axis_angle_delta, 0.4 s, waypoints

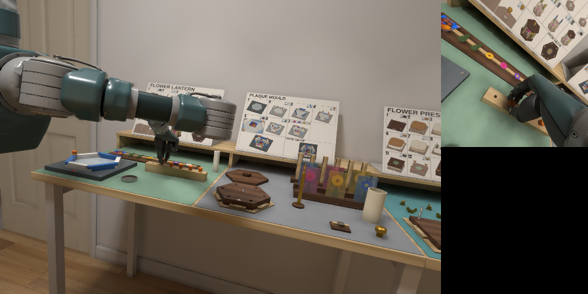R 534 -74 59, 0 0 -100, 98 18 0, 7, tips 14 33 124, 25 55 126, 6 56 125, -10 41 62, -21 40 56. Base. Camera -257 -688 334, 89 41 -20, 44 -89 10

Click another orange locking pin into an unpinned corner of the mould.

position: -1.6 1.8 5.4; rotation: -0.30 0.43 0.85 0.4; gripper: 0.0; thumb: 0.3 2.0 -0.7; index: -0.3 -1.1 -0.4; middle: 0.0 -0.8 -0.4; ring: 0.0 0.1 -0.5; little: 0.0 0.0 -0.3
base: 0.0 0.0 0.0
